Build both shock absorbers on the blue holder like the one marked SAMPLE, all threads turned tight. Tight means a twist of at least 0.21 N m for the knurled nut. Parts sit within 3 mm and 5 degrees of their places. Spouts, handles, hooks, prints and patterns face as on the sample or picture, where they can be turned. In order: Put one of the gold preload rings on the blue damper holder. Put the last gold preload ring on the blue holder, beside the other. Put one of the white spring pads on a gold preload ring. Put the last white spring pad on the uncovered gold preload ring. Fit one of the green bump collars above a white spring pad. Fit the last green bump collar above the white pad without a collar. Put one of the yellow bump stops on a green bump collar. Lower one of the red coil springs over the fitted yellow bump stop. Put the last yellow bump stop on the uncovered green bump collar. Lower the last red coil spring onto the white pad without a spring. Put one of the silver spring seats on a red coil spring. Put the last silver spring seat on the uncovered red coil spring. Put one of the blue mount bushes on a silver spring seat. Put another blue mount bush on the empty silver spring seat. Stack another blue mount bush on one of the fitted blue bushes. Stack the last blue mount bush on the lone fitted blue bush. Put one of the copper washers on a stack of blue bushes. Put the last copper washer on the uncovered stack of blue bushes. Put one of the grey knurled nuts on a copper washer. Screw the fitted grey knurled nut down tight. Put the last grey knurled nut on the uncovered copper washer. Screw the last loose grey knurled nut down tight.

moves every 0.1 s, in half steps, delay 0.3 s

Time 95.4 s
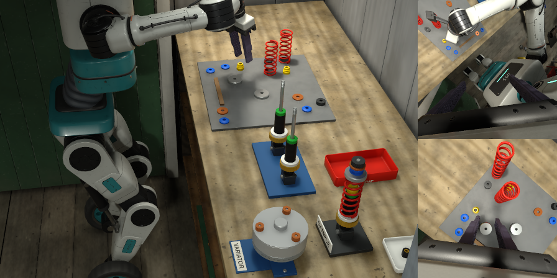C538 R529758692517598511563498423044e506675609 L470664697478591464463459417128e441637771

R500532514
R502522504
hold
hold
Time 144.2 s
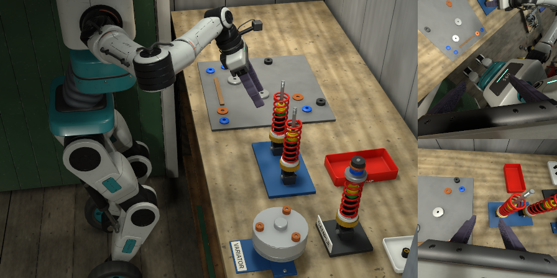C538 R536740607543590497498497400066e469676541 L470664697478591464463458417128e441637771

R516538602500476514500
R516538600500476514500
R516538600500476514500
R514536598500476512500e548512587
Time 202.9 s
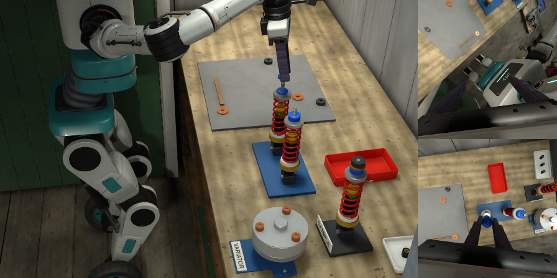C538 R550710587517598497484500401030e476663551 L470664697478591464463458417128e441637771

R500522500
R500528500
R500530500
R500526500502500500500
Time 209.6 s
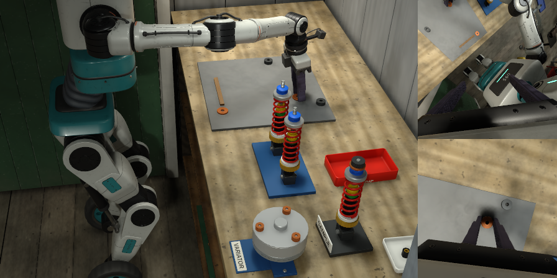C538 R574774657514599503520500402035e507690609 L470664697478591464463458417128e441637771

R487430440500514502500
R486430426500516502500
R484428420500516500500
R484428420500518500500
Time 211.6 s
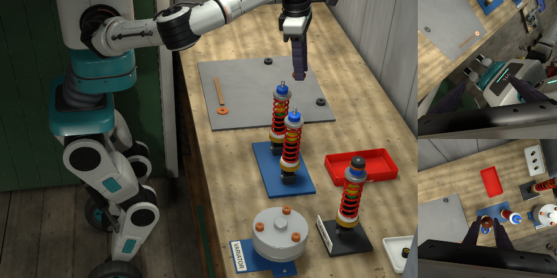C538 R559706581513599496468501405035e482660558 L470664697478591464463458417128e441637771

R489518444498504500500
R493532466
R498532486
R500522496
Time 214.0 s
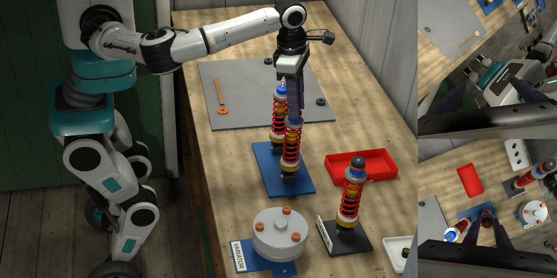C538 R554718556513599495463500407035e473668546 L470664697478591464463458417128e441637771

hold
hold
hold
R500500500
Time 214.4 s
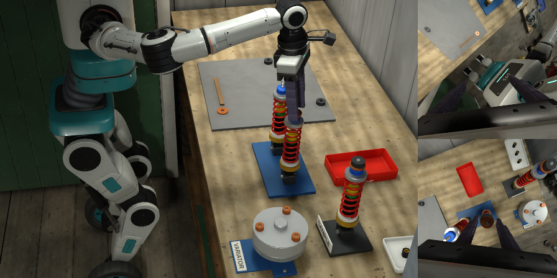C538 R554718556512599495463500407052e474668547 L470664697478591464463458417128e441637771

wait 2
R490496506
R474492511
R453488523500498498500
R439488537500492500500
R445498555500482500500
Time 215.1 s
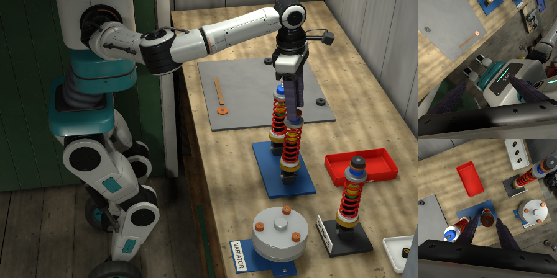C538 R553717557512599495463500407052e473668546 L470664697478591464463458417128e441637771

R456508569502474502500e482502490
R460514579502468502500
R460518583500464502500
R464526583500462500500
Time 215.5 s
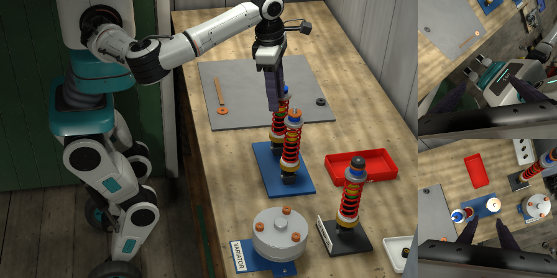C538 R542716566514599496471500404052e466671541 L470664697478591464463458417128e441637771

R466534581502462500500
R468540577502462502500
R470546573502462502500
R474550571502462500500e514500508
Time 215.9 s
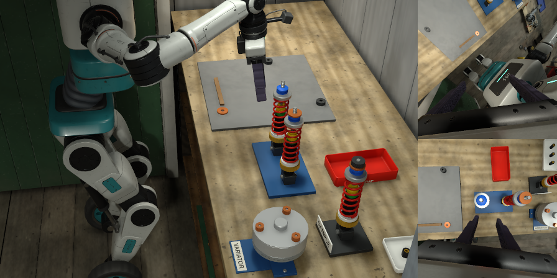C538 R533721584515599499498499400052e465671540 L470664697478591464463458417128e441637771

R474552569502462500500e516496510
R472552567502462500500
R472552567502462500500
R474552569500462500500
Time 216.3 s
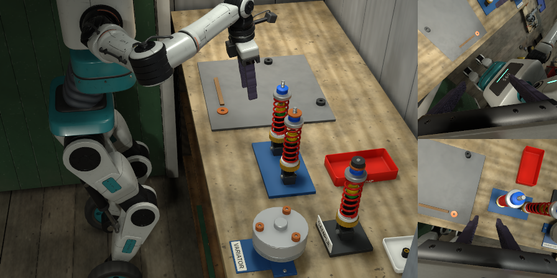C538 R527731600514599503526500404052e468672541 L470664697478591464463458417128e441637771

R474552569500462500500
R472552569502464500500e535496529
R472552567502464500500
R472552567500462500500
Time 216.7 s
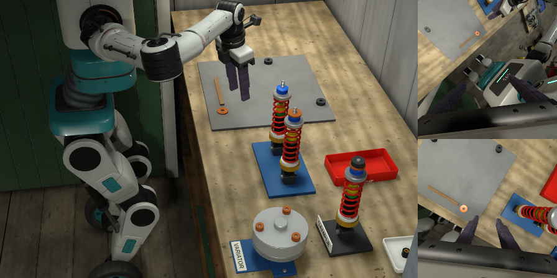C538 R522741613512599507550500413052e473672545 L470664697478591464463458417128e441637771

R474550567500464500500
R477544559502468500500
R481540550502472500500
R485542534502480500500e525508531
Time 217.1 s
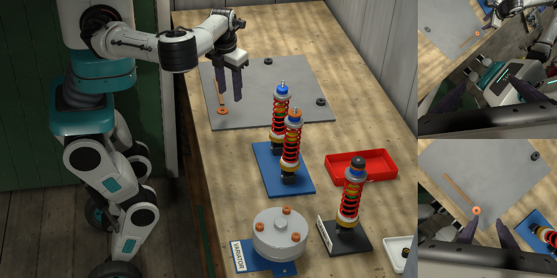C538 R515754630509599510574500433052e482671553 L470664697478591464463458417128e441637771

R492546520500490500500
R498536508500496500500
R500522502
R500510500
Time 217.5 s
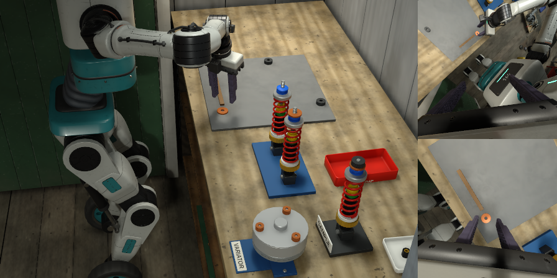C538 R511764639507599512585500448052e490673561 L470664697478591464463458417128e441637771

hold
hold
hold
R500508500
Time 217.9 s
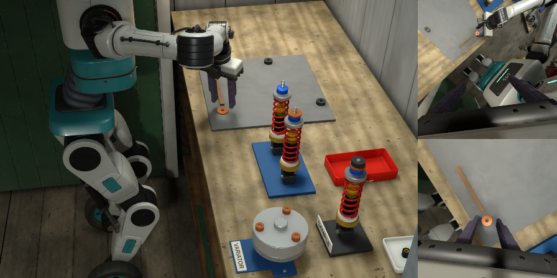C538 R511768640507599512586500448052e492675563 L470664697478591464463458417128e441637771

R500516500
R500522500
R500524500
R500520500
R500514500
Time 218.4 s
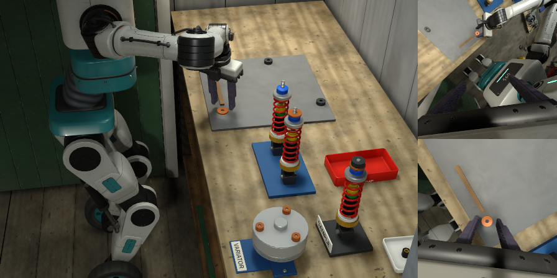C538 R511771640507599512586500448052e492676563 L470664697478591464463458417128e441637771

hold
hold
R500500500502500500460
R500500500502500500460
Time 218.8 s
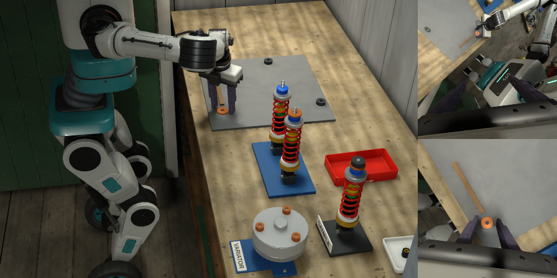C538 R511774640507599512586500448052e493678564 L470664697478591464463458417128e441637771

R500500500500500500460
R500500500500500500460
R500500500500500500490
R500500500500500500490
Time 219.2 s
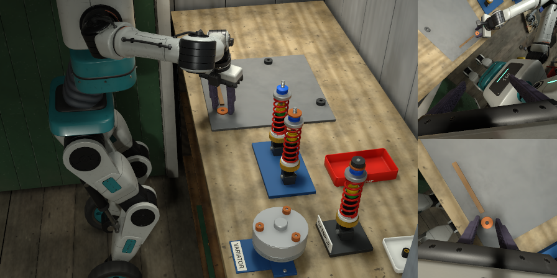C538 R511774640507599513586500448036e493678563 L470664697478591464463458417128e441637771

R500500500500500500490
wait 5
R500486500
R502472498
R508456490500506500500
R515446478498514500500
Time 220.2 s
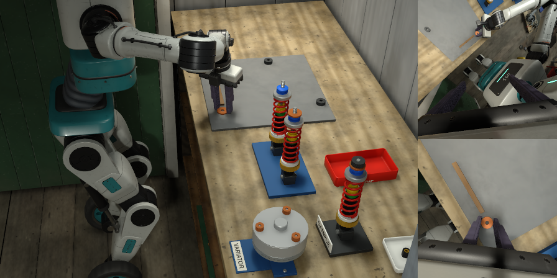C538 R511774640507599513586500448034e493678563 L470664697478591464463458417128e441637771

R525438467500524500500e473472475
R533434457500532500500
R537432451500536500500
R537430449498538502500
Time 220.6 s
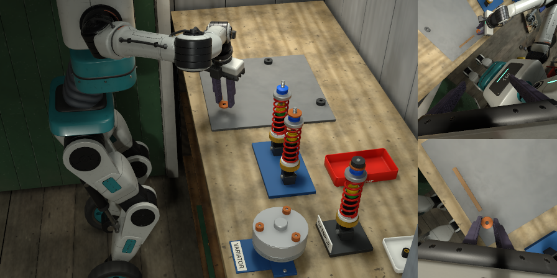C538 R513766637508599512583500444034e490675560 L470664697478591464463458417128e441637771

R539428449498538502500
R539428449500538500500
R539430447500536500500
R539430447498536500500e480478492
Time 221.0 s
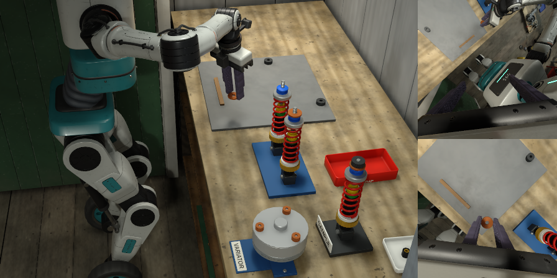C538 R520751627510599510566501425034e483671553 L470664697478591464463458417128e441637771

R539428447498538500500
R537428449498538500500
R537430449500538500500
R539430449498538500500
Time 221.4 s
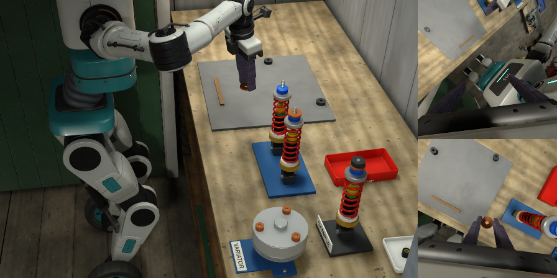C538 R528737617512599507546501411034e477667550 L470664697478591464463458417128e441637771

R539428447498536500500
R539430447498536498500e498470514
R539440447500532498500
R537450447500528500500
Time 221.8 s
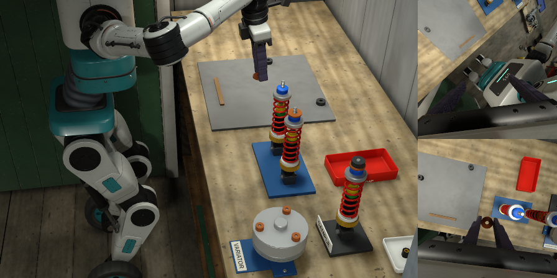C538 R537720605513599503515501401034e476663550 L470664697478591464463458417128e441637771

R535470453498520500500
R529488461498512500500
R519512474498506500500
R510532486
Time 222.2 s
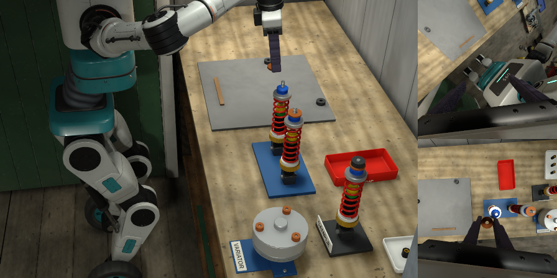C538 R545707594514599500493501400034e476659553 L470664697478591464463458417128e441637771

R504532494
R502522498
R500510500
hold
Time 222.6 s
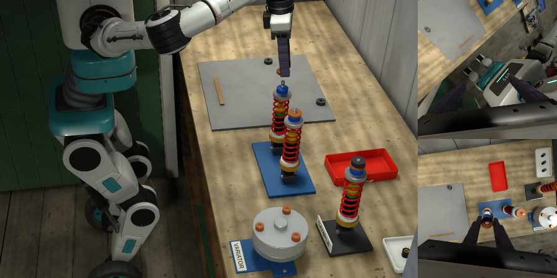C538 R550708587513599498484500401034e477660554 L470664697478591464463458417128e441637771

hold
R500506500
R500512502
R500516500
